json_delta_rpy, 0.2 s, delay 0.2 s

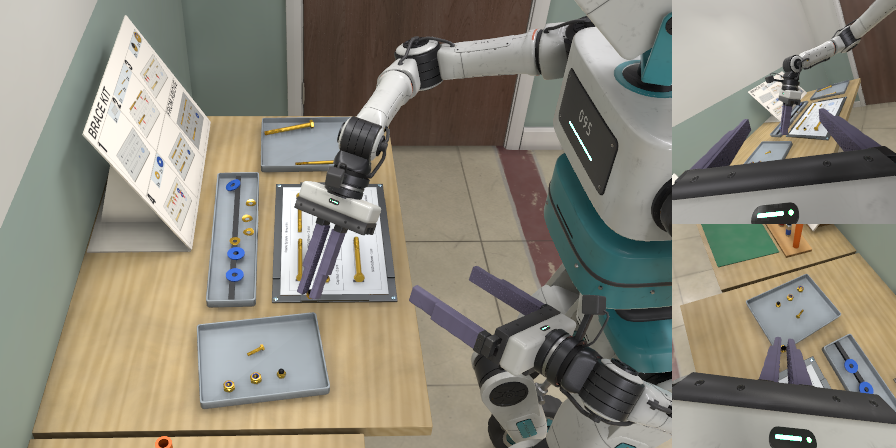R 552 20 75, 35 48 -80, 81 -58 0, 12. L 364 163 213, 60 -80 -7, -77 -55 -33, 128. Camera 619 926 1017, -9 -75 -66, -100 10 2

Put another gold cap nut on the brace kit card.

{"right": {"position": {"x": -11.7, "y": -39.4, "z": -8.5}, "rotation": {"roll": -0.1, "pitch": -0.1, "yaw": 0.7}, "grip": 0.00}}
